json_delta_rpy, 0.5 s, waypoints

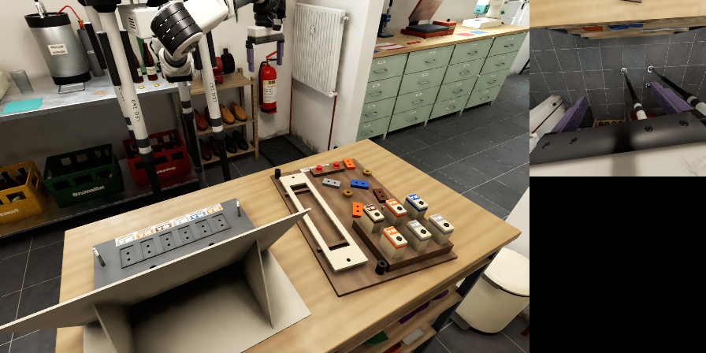R 433 234 307, 0 0 -100, 0 -100 0, 110. Base. Camera 1236 -374 579, -64 48 -60, 60 80 -1

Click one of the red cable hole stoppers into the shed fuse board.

{"arm": {"position": {"x": 1.6, "y": 1.3, "z": -1.2}, "rotation": {"roll": -0.1, "pitch": 0.1, "yaw": 0.0}}, "base": {"forward": 79.1, "left": 70.5, "turn_left": -2.6}}
